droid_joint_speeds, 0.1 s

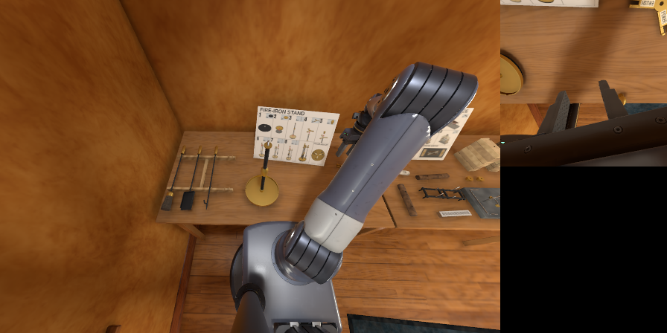R joints 34 44 75 1 72 -45, 453 -260 251, -15 12 -98, 17 -98 -14, 44. Torso joints 583. Base. Head 0 57. Camera 11 152 835, 54 0 -84, 0 -100 0

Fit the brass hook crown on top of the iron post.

[0.19, 0.62, -0.52, 0.01, -0.20, -1.48, 0.60, 0.000, 0.000, 0.000, 0.00, 0.00, 0.00]
